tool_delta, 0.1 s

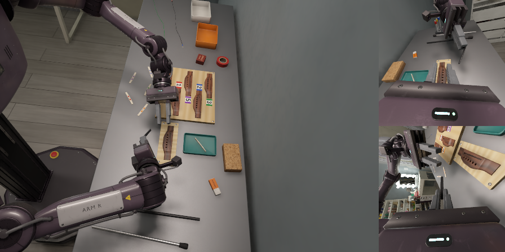R -69 765 443, -19 40 90, 34 88 -32, 7. L -7 763 530, 11 41 -90, -96 28 2, 23. Camera 1675, 9 82 56, 99 -11 0

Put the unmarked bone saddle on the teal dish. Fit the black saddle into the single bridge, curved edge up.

R500500500500500500493 L516525491489507513500
